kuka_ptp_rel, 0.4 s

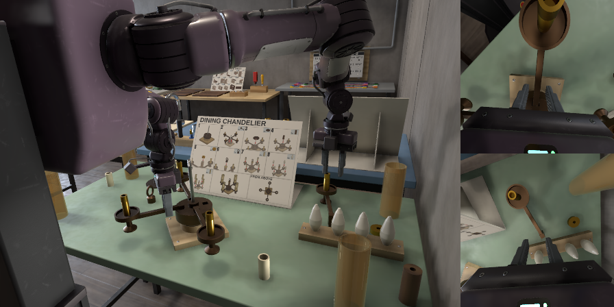R joints 102 56 -126 72 -67 14 -59, 527 -452 944, 0 0 -100, -24 -97 0, 34. L joints 85 5 -116 107 -67 -12 143, 300 -19 872, -1 1 -100, 75 66 0, 34. Torso joints 806. Base. Camera -360 -500 1308, 87 36 -33, 37 -93 -5

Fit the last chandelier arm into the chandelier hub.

R: PTP_REL {A1 -4.01, A2 -1.08, A3 1.21, A4 -1.84, A5 2.28, A6 -0.49, A7 -17.66}
L: PTP_REL {A1 4.99, A2 6.00, A3 3.30, A4 3.57, A5 -2.59, A6 4.50, A7 -3.47}
SET_torso({t1 1.2})
